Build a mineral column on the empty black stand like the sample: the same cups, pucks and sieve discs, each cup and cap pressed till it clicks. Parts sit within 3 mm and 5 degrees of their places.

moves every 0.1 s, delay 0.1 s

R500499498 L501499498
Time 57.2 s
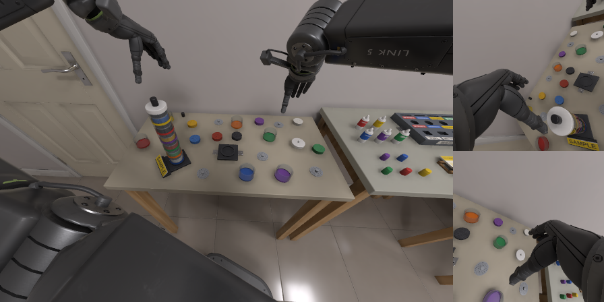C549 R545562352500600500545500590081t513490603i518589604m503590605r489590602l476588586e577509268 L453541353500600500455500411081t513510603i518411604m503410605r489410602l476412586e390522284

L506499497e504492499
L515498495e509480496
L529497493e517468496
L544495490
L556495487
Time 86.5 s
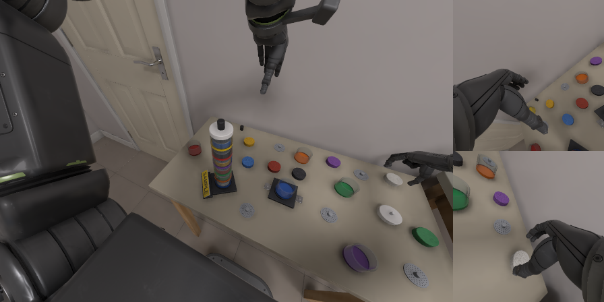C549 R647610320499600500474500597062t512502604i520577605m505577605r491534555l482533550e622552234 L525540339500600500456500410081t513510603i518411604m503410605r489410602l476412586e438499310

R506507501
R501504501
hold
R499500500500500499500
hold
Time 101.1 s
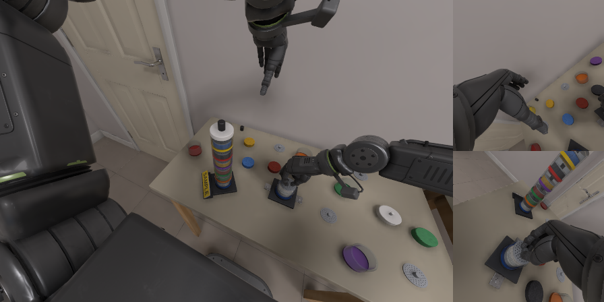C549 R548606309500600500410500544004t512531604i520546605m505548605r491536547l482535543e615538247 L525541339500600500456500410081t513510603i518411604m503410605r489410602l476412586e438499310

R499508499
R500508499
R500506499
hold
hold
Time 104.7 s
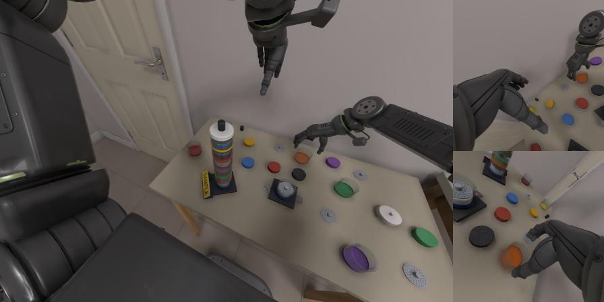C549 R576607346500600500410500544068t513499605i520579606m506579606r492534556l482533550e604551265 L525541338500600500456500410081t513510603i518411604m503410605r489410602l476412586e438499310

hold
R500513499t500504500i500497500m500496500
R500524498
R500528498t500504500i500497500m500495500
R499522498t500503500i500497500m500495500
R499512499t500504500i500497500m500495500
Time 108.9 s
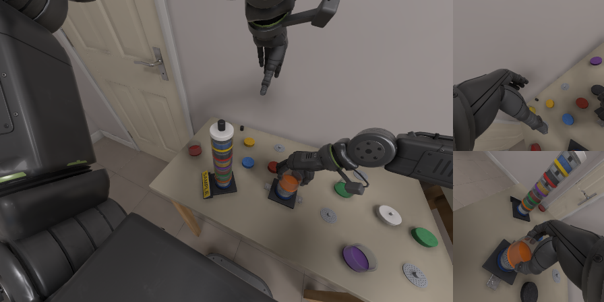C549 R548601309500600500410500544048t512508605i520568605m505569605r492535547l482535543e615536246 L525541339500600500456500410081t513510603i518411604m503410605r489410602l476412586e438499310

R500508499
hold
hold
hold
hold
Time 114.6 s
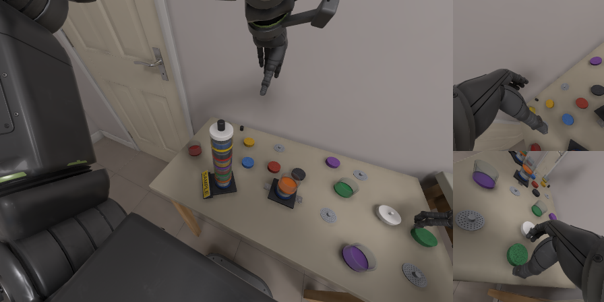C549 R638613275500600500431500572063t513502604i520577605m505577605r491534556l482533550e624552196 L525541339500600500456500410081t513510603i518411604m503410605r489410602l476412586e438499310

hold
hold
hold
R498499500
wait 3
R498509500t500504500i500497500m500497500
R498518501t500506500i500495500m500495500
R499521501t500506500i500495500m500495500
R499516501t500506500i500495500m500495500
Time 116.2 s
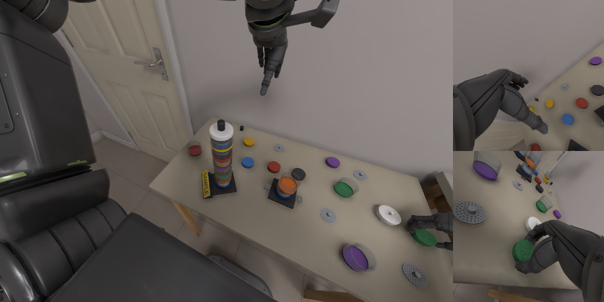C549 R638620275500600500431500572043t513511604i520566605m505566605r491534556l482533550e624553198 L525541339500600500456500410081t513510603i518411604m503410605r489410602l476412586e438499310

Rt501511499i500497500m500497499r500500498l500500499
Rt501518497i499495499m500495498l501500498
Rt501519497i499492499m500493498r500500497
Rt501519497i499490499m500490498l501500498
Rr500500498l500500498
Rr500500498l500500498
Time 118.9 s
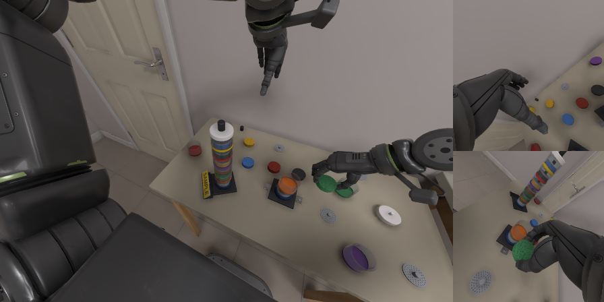C549 R562592304501600499413501549040t513513605i520565606m505566605r492535548l482535543e619533234 L525541339500600500456500410081t513510603i518411604m503410605r489410602l476412586e438499310

R456502515501495501500
R472507509
R486509504
R495508501
R498505500
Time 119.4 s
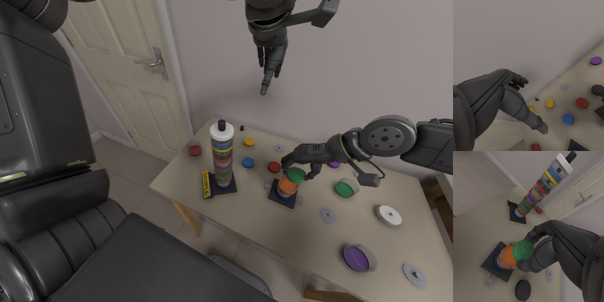C549 R548593309500600500410500544040t513513605i520565606m505566605r492535548l482535543e615532244 L525541339500600500456500410081t513510603i518411604m503410605r489410602l476412586e438499310

hold
hold
R500500499
hold
hold
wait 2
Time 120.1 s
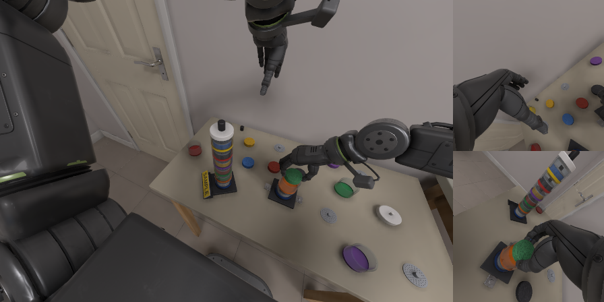C549 R548595309500600500410500544040t513513605i520565606m505566605r492535548l482535543e615532245 L525541339500600500456500410081t513510603i518411604m503410605r489410602l476412586e438499310

R500500499
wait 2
R500501498
R500503498
R499506498
R499507499
R499507499
R500506499
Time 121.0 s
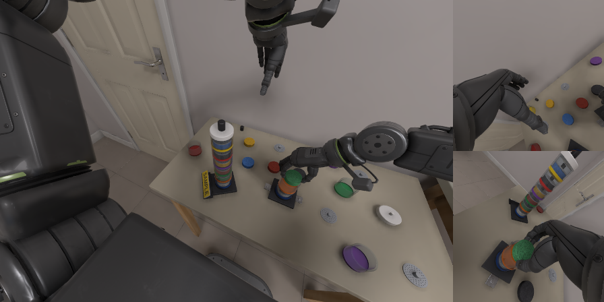C549 R548597309500600500410500544040t513513605i520565606m505566605r492535548l482535543e615534245 L525541339500600500456500410081t513510603i518411604m503410605r489410602l476412586e438499310

hold
hold
hold
hold
R499499499t501510499i499495499m500495499r500501500
R499498499t500499500i500499500m500499500r500500499
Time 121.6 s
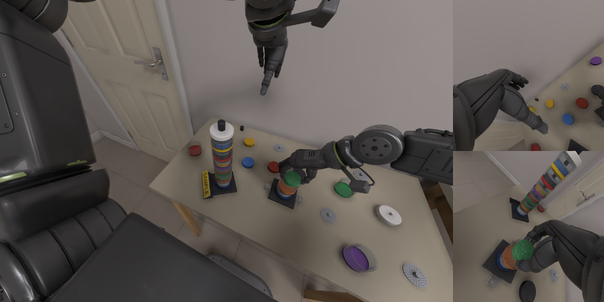C549 R548598309500600500410500544040t513513605i520565606m505566605r492535548l482535543e615534245 L525541339500600500456500410081t513510603i518411604m503410605r489410602l476412586e438499310

Ri500501500m500501500r500499500
R500497499t500499500i500502500m500502500r500499500
R500498499t500499500i500503500m500502500
Rt500498500i500503500m500503500
Rt500495500i500505500m500505500r500500502l500500501
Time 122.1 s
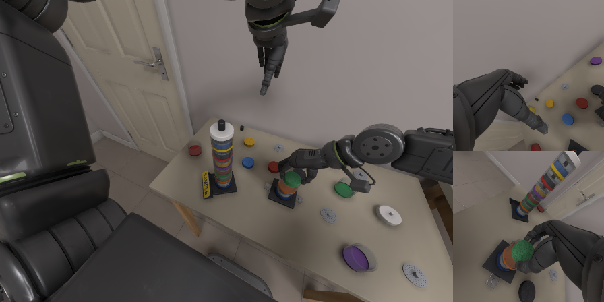C549 R548597309500600500410500544045t513510605i520568606m505568605r492534548l482535543e615534245 L525541339500600500456500410081t513510603i518411604m503410605r489410602l476412586e438499310

Rr500500505l501498503
Rr500500504l501498504
Rl500499502
R502497498t500506500i500495500m500494500r500500504l500500504
R507492495t500512500i500489500m500488500
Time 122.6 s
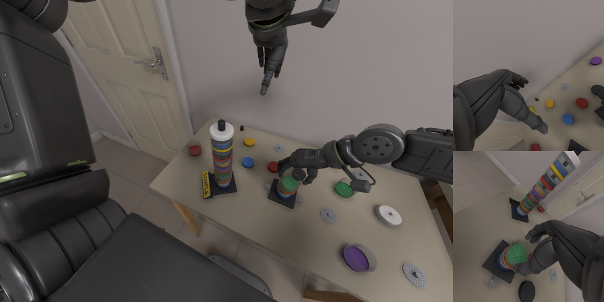C549 R548597309500600500410500544054t513506605i520572606m505572605r492534552l482533547e615534245 L525541339500600500456500410081t513510603i518411604m503410605r489410602l476412586e438499310

R517489489500500499500t500511500i500489500m500488500e508497481
R530491480t500510500i500495500m500495500e513501469
R543497473t500503500i500495500m500495500e518508457
R552505468i500498500m501499500e520517449
R555515466t500504499i500495499m500496499e518523447
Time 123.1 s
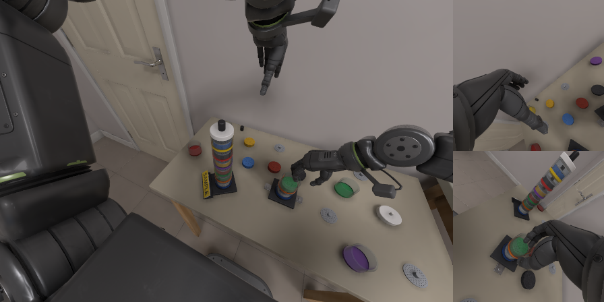C549 R559595303501600501410500544028t513519605i520560606m505559605r492534555l482533550e621536231 L525541339500600500456500410081t513510603i518411604m503410605r489410602l476412586e438499310

R554526466499500500500t500502500i500498500m500499500e514526451
R545534471t500506499i500496499m500497499r500500499e510525460
R533538479t500499500i500501500m500500501r500499500e506521475
R519536487t500499500i500501500r500499500
R509528493m500501500r500500501
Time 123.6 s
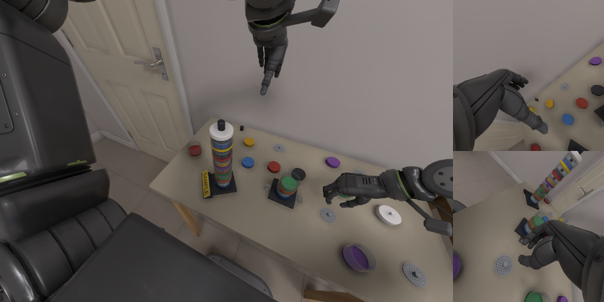C549 R577606292500600500410500544022t513522604i520557605m505557605r492533555l482533550e625545216 L525541339500600500456500410081t513510603i518411604m503410605r489410602l476412586e438499310

R503519497
R500512499
hold
hold
hold
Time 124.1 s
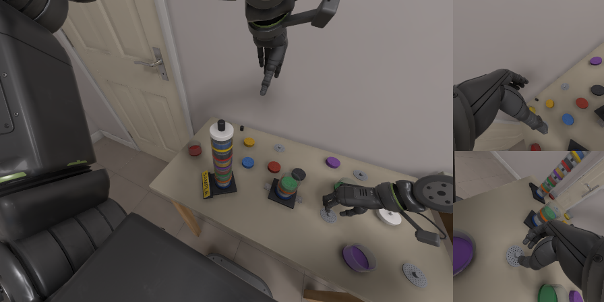C549 R579613290500600500410500544024t513521604i520557605m505558605r492534556l482533550e625547216 L525541339500600500456500410081t513510603i518411604m503410605r489410602l476412586e438499310

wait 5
R499510500t500505500i500495500m500496500
R499519500
R499522500t500505500i500495500m500496500
R499517499t500504500i500495500m500496500
R499510499501499500500t500504500i500495500m500496500
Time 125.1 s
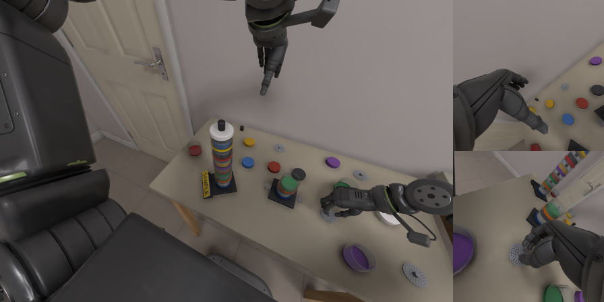C549 R579619291500600500410500544014t513526604i520552605m505553605r492534556l482533550e625549218 L525541339500600500456500410081t513510603i518411604m503410605r489410602l476412586e438499310

Rt500504500i500495500m500496500
Rt500504500i500495500m500495500
Rt500501500i500494500m500495500
Rt500502499i499499499m500499499
R500500499t500508497i499498498m500498498r500500498l500500499
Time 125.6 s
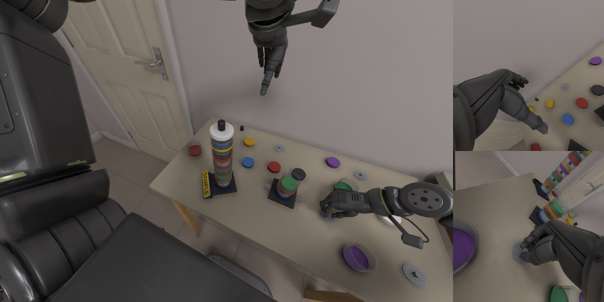C549 R579620291500600500410500544006t513529605i521545606m505548606r492534556l482533550e625550218 L525541339500600500456500410081t513510603i518411604m503410605r489410602l476412586e438499310

Rt501514496i499497498m500497498l500500498
Rt501514496i499495498m500495498r500500497
Rt501512496i498494498l501500498
Rm499493497r500500498l501501498
Rr500500498
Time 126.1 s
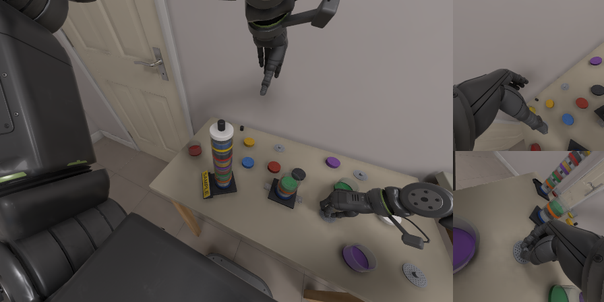C549 R579620291500600500410500543004t513532604i520546605m505549605r492534553l482533548e625550218 L525541339500600500456500410081t513510603i518411604m503410605r489410602l476412586e438499310

Rr500500498l500500498
R499495500
R499487500r500500498l500500498
R496476502e499489500
R491465504r500500498l500500498e498483503
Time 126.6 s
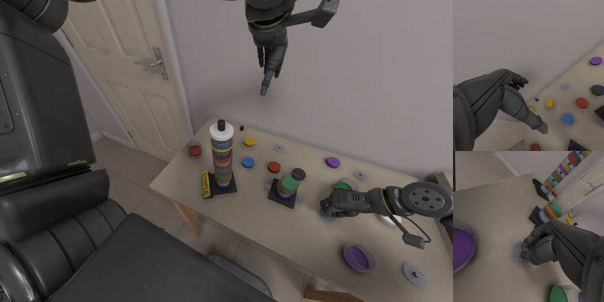C549 R579618291500600500410500544003t513532604i520546605m504549605r492534550l482534545e625549217 L525541339500600500456500410081t513510603i518411604m503410605r489410602l476412586e438499310

R482457509499500500500e497479510
R473454515
R465456520r500501499l500501499
R458460525
R454466527e486476542
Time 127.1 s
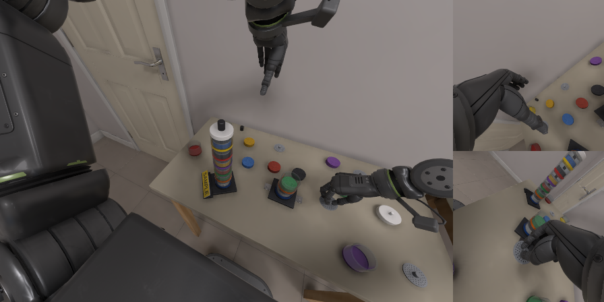C549 R570602296500600499410501544003t513532604i520546605m504549605r492534548l482534543e623540225 L525541339500600500456500410081t513510603i518411604m503410605r489410602l476412586e438499310

R450472529e482476546
R452479527501501501500r499501499e480478544
R457487524
R467495518
R480504511
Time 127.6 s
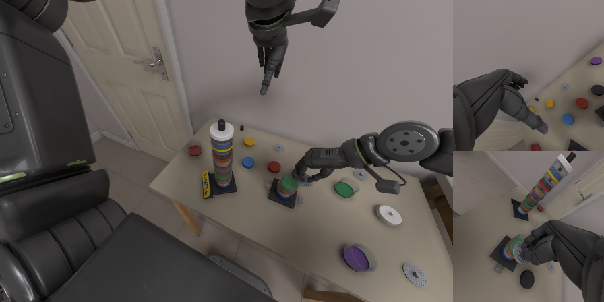C549 R552592307500600499410500544003t513532604i520546605m504549605r491535547l482535543e616532242 L525541339500600500456500410081t513510603i518411604m503410605r489410602l476412586e438499310

R491508504
R497508500
R499505499
hold
hold
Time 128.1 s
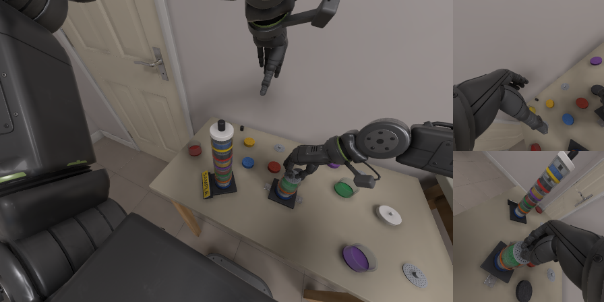C549 R548595309500600500410500544003t513532604i520546605m504549605r491535547l482535543e615532245 L525541339500600500456500410081t513510603i518411604m503410605r489410602l476412586e438499310

hold
R500501499t500511496r500501500
R500504498500500499500
R500507498
R500509498
R500509499
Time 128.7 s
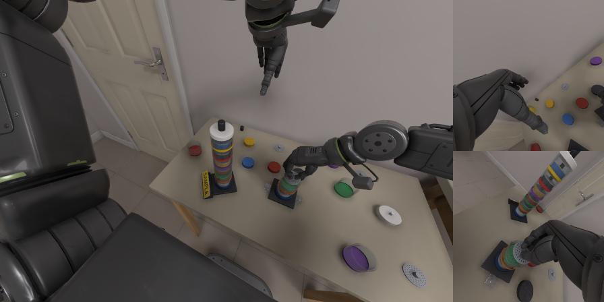C549 R548596309500600500410500544003t513532604i520546605m504549605r491536547l482535543e615533245 L525541339500600500456500410081t513510603i518411604m503410605r489410602l476412586e438499310

R500509499
R499508499
R500507499
hold
hold
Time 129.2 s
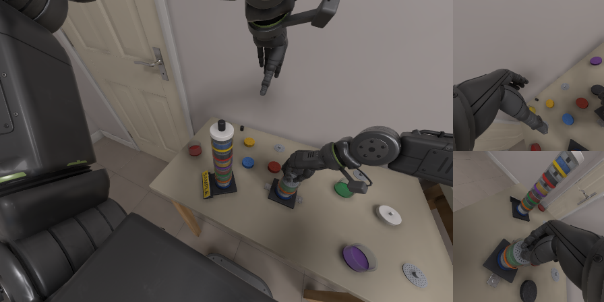C549 R549600309500600500410500544003t513532604i520546605m504549605r491536547l482535543e615535246 L525541339500600500456500410081t513510603i518411604m503410605r489410602l476412586e438499310

hold
R499499499t500508497i499495498m500495497
Rt500503499i500498499m500498499
R499498499t500499500i500501500m500501500
Rt500499500i500502500m500502500
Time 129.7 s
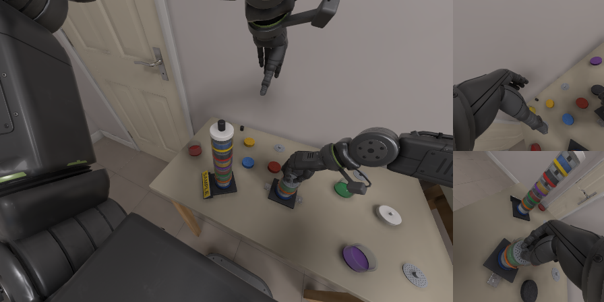C549 R548600309500600500410500544005t512531604i520546605m504549605r491536547l482535543e615535246 L525541339500600500456500410081t513510603i518411604m503410605r489410602l476412586e438499310

R500498499t500499500i500502500m500502500
R500498499t500498500i500503500m500502500
Rt500497500i500503500m500503500
Ri500504500m500502500r500499501l500500501
Rm501500500r500498503l501498502
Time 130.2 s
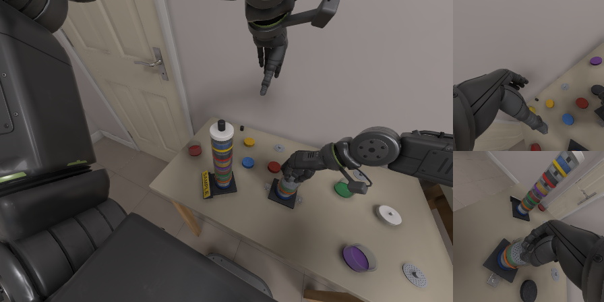C549 R549599309500600500410500544012t512528604i520551605m504553605r491536547l482535543e615534245 L525541339500600500456500410081t513510603i518411604m503410605r489410602l476412586e438499310

Ri500501500r500499505l500499504
R501496499t500494500i500505500m501505500l500499503
R503488499t500489500i500511500m500511500r500500502e500496497
R513484500t500484500i500515500m500515500r500500502l500500502e504497490
R529487501t501482500i500517500m500517500l500500502e509504483
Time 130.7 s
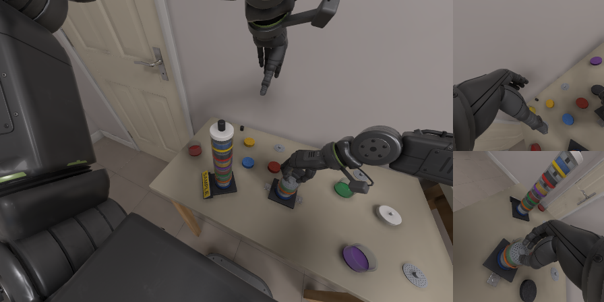C549 R549598309501600500410500544028t512519604i520560605m505560605r492534552l482533547e615533244 L525541339500600500456500410081t513510603i518411604m503410605r489410602l476412586e438499310

R547493502t500482500i500517500m500517500r500500502l500500502e514512476
R559500502500499501500t500488500r500500502e515517474
R566505502l501500501
R568509502l501500501
R568512503
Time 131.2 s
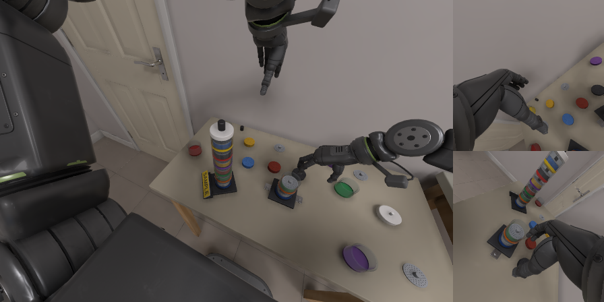C549 R569596310499600500410499544068t512499605i520580605m505580605r492534555l482533549e621540234 L525541339500600500456500410081t513510603i518411604m503410605r489410602l476412586e438499310

R568516503500500499500e506516489
R563518502
R554518502
R540517501
R526514501
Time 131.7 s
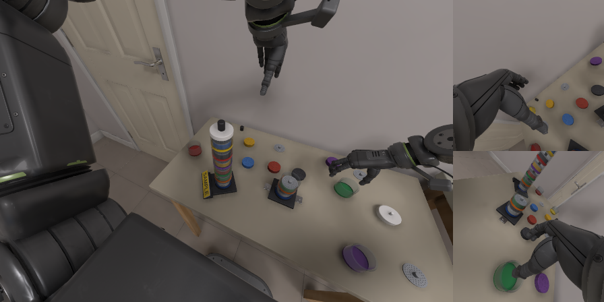C549 R595603311499600500410499544069t512499605i520580605m505580605r492534555l482533550e622546231 L525541339500600500456500410081t513510603i518411604m503410605r489410602l476412586e438499310

R514511500
R506508500
hold
hold
hold
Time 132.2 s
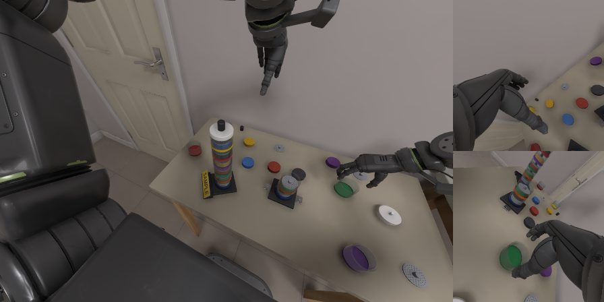C549 R600607311500600500410500544069t512499605i520580605m505580605r492534555l482533550e623548231 L525541339500600500456500410081t513510603i518411604m503410605r489410602l476412586e438499310

hold
R498513499t500504500i500495500m500495500
R498525498
R499528498t500504500i500495500m500495500e499509505
R499522499t500504500i500495500m500495500
R499512499t500504500i500495500m500495500
